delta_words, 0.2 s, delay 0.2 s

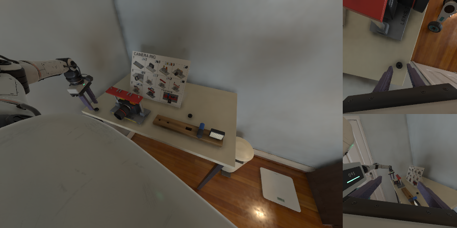R 354 167 106, -77 7 63, 61 34 71, 128. L -501 508 537, 0 100 -1, 2 -1 -100, 51. Base. Head 38 48. Camera 1362, 0 74 67, 100 0 0

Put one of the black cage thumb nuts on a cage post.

R right 0 tipaway 0 L down 5 away 1 tipaway 0 B500500500
